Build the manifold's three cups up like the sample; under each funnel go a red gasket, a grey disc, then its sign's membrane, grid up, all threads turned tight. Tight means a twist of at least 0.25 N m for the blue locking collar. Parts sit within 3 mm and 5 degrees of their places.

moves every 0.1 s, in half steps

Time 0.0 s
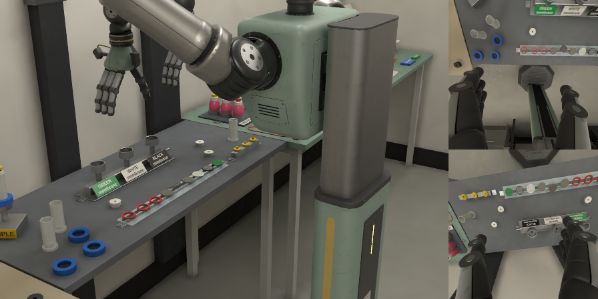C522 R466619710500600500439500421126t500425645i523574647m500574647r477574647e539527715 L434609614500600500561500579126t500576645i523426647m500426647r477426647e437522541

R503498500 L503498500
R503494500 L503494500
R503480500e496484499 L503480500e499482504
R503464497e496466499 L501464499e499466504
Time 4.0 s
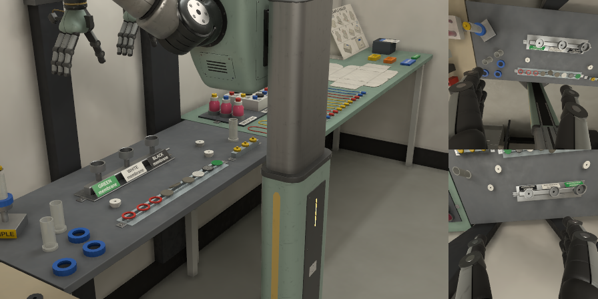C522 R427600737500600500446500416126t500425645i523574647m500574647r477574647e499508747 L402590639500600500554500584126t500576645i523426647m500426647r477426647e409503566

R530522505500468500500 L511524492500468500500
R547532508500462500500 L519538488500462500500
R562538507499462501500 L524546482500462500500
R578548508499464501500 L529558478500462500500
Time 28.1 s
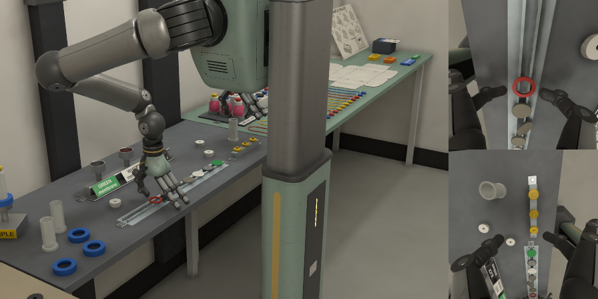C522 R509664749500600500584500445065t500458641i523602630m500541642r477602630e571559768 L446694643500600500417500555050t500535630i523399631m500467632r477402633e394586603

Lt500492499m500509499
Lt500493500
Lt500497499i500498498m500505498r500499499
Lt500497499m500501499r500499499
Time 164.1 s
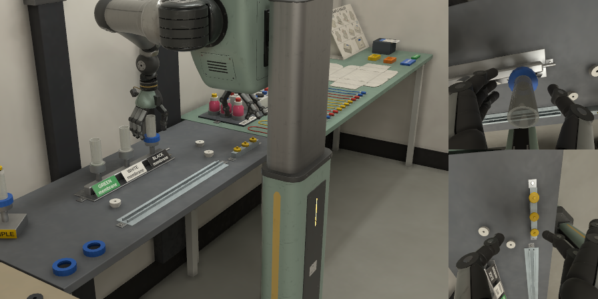C522 R509665751502600498583497445066t500457645i523603629m500541646r477602629e570558768 L435666721500600500575500566093t500554645i523447647m500444647r477447646e422560657

L500426497500496500500i500491500m500491500r500491500
L501408496500480500500m500496500
L500402486499464499500
L494422453499456499500m500502500e464452463
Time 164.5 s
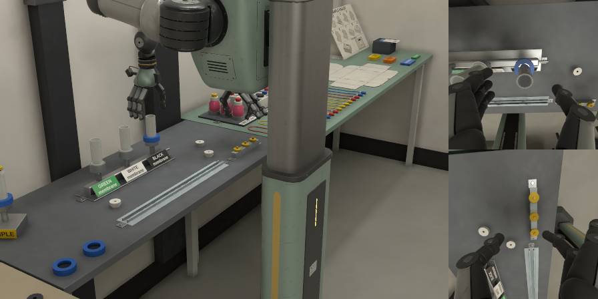C522 R510665751502600498583497445066t500457645i523603629m500541646r477602629e571558768 L435647719500600500561500579105t500561645i523441647m500438647r477441647e418549654

L487454418500454500500i500499500e443460438
L485482398501454499500e436482428
L484502391500454497500e442484425
L484514391499454499500e450490428
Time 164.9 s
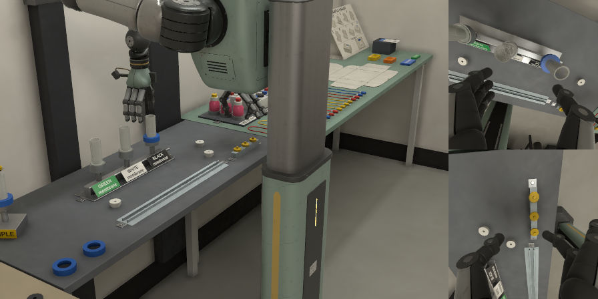C522 R509665751502600498583497445066t500457645i523603629m500541646r477602629e571558768 L431644697500600501530499595104t500561645i523440647m500440647r477441647e405543638

L485518392499454499500
L486520394499456499500
L484522394499456499500
L482526392499454499500
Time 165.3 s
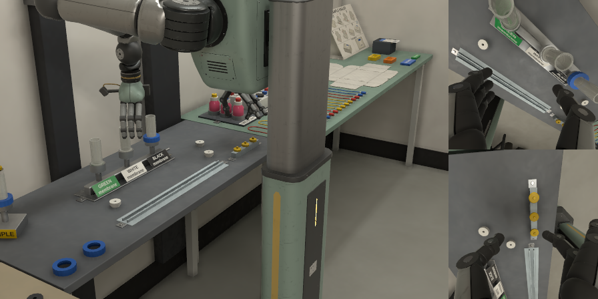C522 R510665751502600498583497445066t500457645i523603629m500541646r477602629e571558768 L427649674500600501496499600104t500561645i523440647m500440647r477441647e394546619

L485528395499456501500
L485528395499454501500e475522413
L485530395499454499500e480520408
L485532395499456499500e486520405
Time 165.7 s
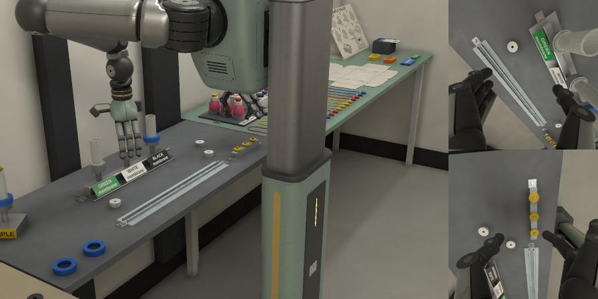C522 R510665751502600498583497445066t500457645i523603629m500541646r477602629e571559768 L424656652500600500462500592104t500562645i523440647m500440647r477441647e389551599

L483532396500456500500e492534397
L483532396500456500500
L483532396500456500500
L485534395499454501500
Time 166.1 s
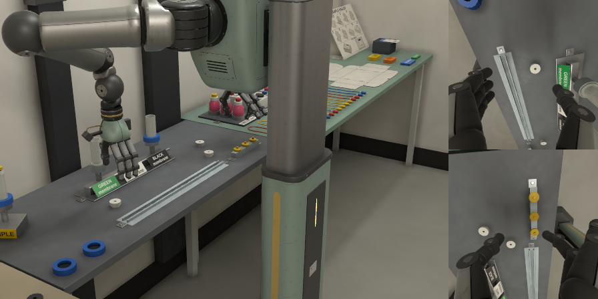C522 R509665751502600498583497445066t500457645i523603629m500541646r477602629e571558768 L420663629500600501433500574104t500562645i523440647m500440647r477441647e389557575

L485536398499454501500
L485538398500456500500
L486538399500456500500
L486538399500456500500e561522388
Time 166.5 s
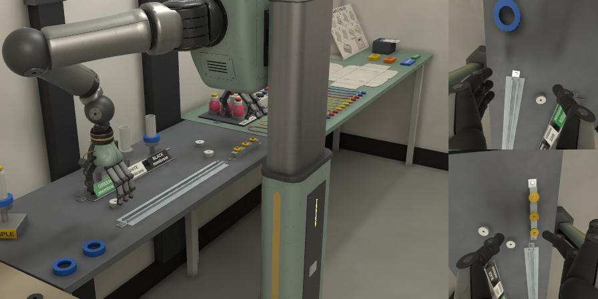C522 R509665751502600498583497445066t500457645i523603629m500541646r477602629e571558768 L417672607500600501411500546104t500562645i523440647m500440647r477440647e397562549

L485538401500456500500
L485538404500456500500
L485540406499454501500
L487536421499454501500
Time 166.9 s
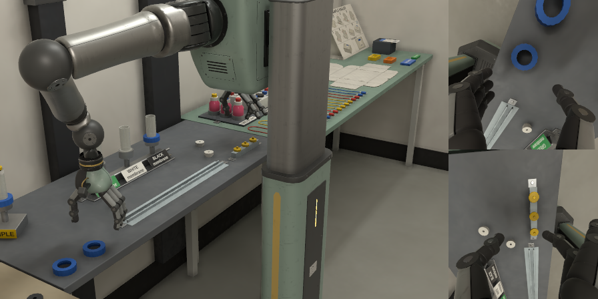C522 R509664751502600499583498445066t500457645i523603629m500541646r477602629e571558768 L413681586500600500401500513104t500562645i523440647m500440647r477440647e412564528

L493530438500456500500
L495524457500456500500
L498516474499458501500
L500508489500474500500
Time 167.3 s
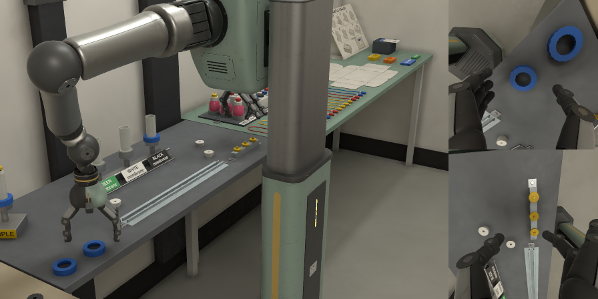C522 R509665751502600499583497445066t500457645i523603629m500541646r477602629e570558768 L412685578500600500402500482104t500562645i523440647m500440647r477440647e418564523

hold
hold
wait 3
L501498501
hold
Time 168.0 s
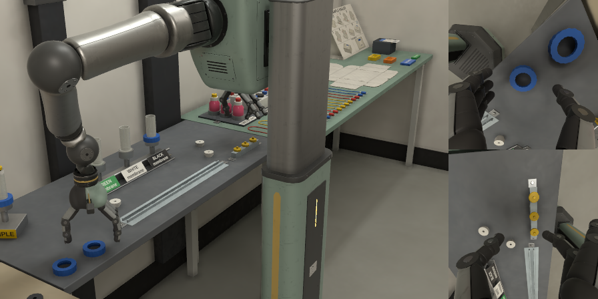C522 R509665751502600498583497445066t500457645i523603629m500541646r477602629e570558768 L412686578501600500402501481104t500562645i523440647m500440647r477440647e418564522

hold
L503500500
hold
L501502499t500498500i500502500m500502500r500502500
L500510500t500495500i500505500m500505500r500506500
L501520501t500491500i500508500m500509500r500509500
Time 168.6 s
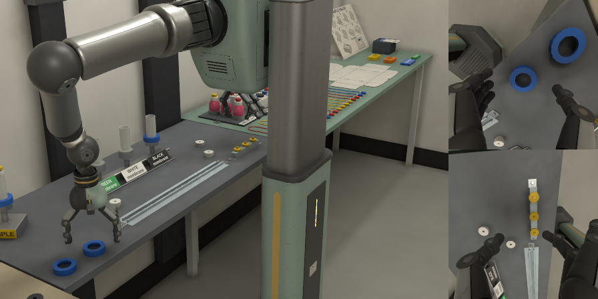C522 R509665751502600499583498445066t500457645i523603629m500541646r477602629e570558768 L412687579501600500402501481101t500560645i523442647m500442646r477442646e417564523

L503528503t500489500i500510500m500511500r500511500
L503532500t500491500i500511500m500512500r500511500
L501524499t500493500i500512500m500511500r500511500
L501512499t500495500i500512500m500511500r500512500
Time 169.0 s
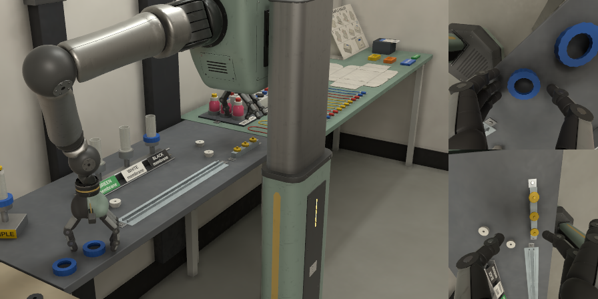C522 R509665751502600498583497445066t500457645i523603629m500541646r477602629e570558768 L412693579501600500402501481078t500550645i523454647m500455646r477455646e414567526

L503504500t500494500i500512500m500512500r500512500
Lt500492500i500512500m500512500r500512500
Lt500491500i500512500m500512500r500512500
Lt500491500i500505500m500505500r500505500
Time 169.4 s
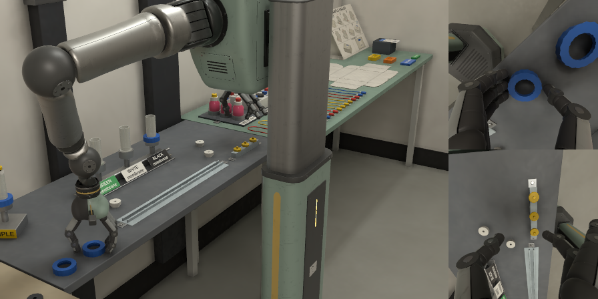C522 R509665751502600499583498445066t500457645i523603629m500541646r477602629e570558768 L413694579501600500402501481058t500543645i523468647m500468647r477469647e414567527

Lt500490500i500505500m500505500r500505500
L500498500t500497500i500501500m500502500r500501500
L500490500t500490499i500506499m500508499r500505499
L501480501499498501500t500483496i500509498m500513497r500509498
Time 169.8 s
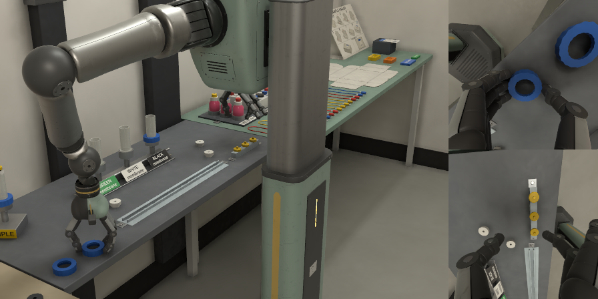C522 R509665751502600498583497445066t500457645i523603629m500541646r477602629e570558768 L412693579501600500402501481054t500539645i523472647m500468647r477473646e414567526

L503468514500488503500t500480495i500510497m500515496r500509497
L504460533501476501500t500478495i500511498m500520496r500510498
L506452555500472500500i500511498m500521495
L506450575499472499500i500510498
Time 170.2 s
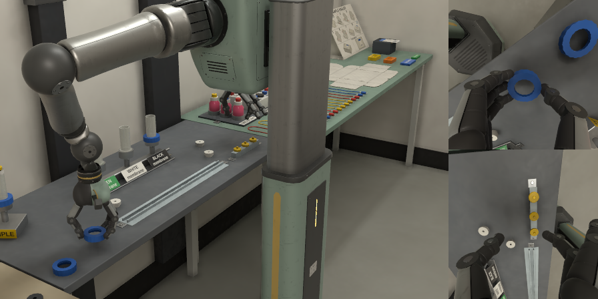C522 R509664751502600499583498445066t500457645i523603629m500541646r477602629e570558768 L413684586500600500406500466051t500537645i523476646m500468647r477477646e413566527

L507452585499472499500
L507452591500472500500
L508452592500472500500
L510454594500472500500
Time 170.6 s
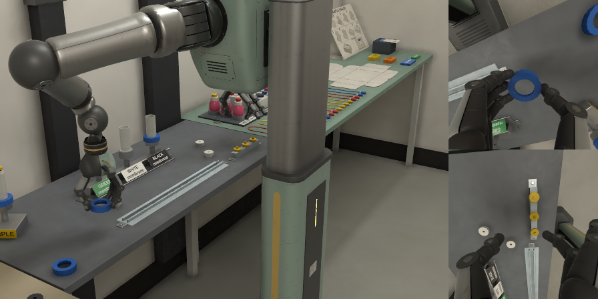C522 R509665751502600498583497445066t500457645i523603629m500541646r477602629e570558768 L414675603500600500414500450051t500537645i523476646m500469647r477477646e401567542

L510458594500472500500e449496597
L508458595500472500500e454490602
L507458596500472500500e461486604
L507460593500472500500e468476603
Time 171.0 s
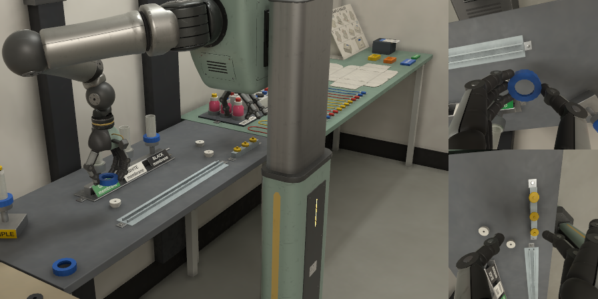C522 R509665751502600498583497445066t500457645i523603629m500541646r477602629e571558768 L415665627500600500428500431051t500537645i523476646m500469647r477477646e391565565

L508462592500472500500e475462607
L508462595500472500500e483456606
Re497498503 L508464595501470501500e494454606
L508464595504470504500e501454599
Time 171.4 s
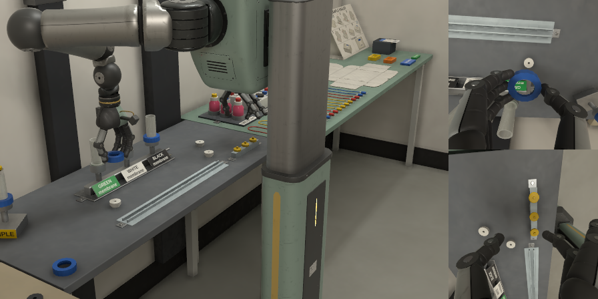C522 R509665751502600498583497445066t500457645i523603629m500541646r477602629e571558768 L417656648500600500445500417051t500537645i523476646m500469647r477477646e388556588

L507466596504472504500e508466595
L507466596504472504500e515466594
L508470595504472504500e525464598
L508472598503472506500e529474597
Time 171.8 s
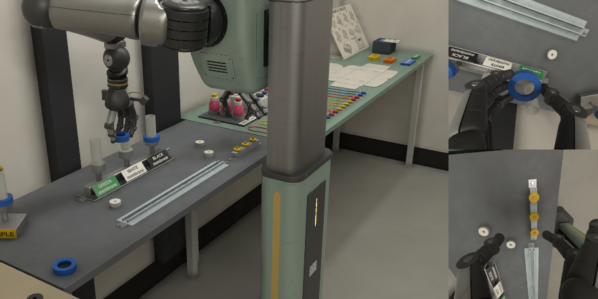C522 R509665751502600498583497445066t500457645i523603629m500541646r477602629e571558768 L418650670496600502464500407051t500537645i523476646m500469647r477477646e391548610

L508476598503474506500e534488593
L508482592503474506500e539476587
L506494578503472506500e542482581
L505504559501472504500
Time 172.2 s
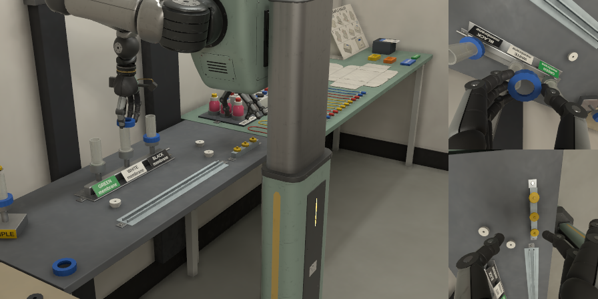C522 R509665751502600498583497445066t500457645i523603629m500541646r477602629e571558768 L420646690491600501485500401051t500537645i523476646m500469647r477477646e399543629

L505512537503472503500
L503516517501474501500
L500510503500484500500
hold
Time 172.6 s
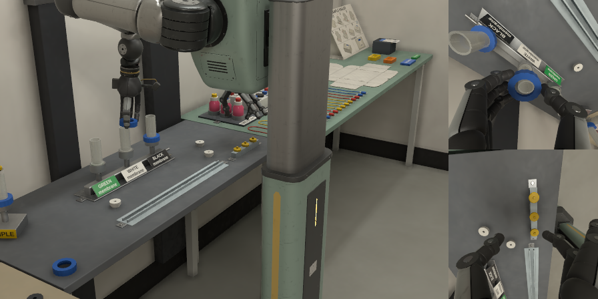C522 R509665751502600498583497445066t500457645i523603629m500541646r477602629e570558768 L420649696491600499502499400051t500537645i523476646m500469647r477477646e402547635

L500498497503500500500
hold
hold
hold
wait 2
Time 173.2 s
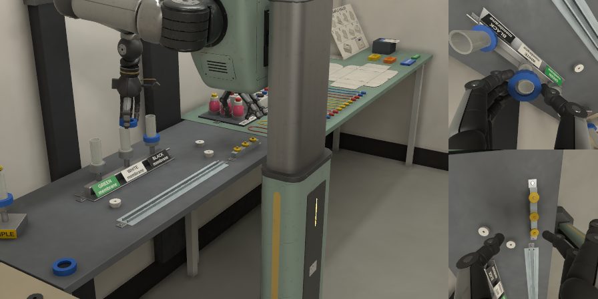C522 R509665751502600498583497445066t500457645i523603629m500541646r477602629e570558768 L420649696491600500502501400051t500537645i523476646m500469647r477477646e402547635

L500498494
hold
hold
hold
L499502496
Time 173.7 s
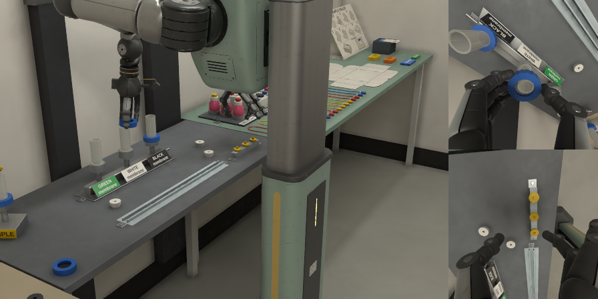C522 R509665751502600498583497445066t500457645i523603629m500541646r477602629e570558768 L420649696491600500502501400051t500537645i523476646m500469647r477477646e402547634

L496504496
L494506494
L493506493
L493508493
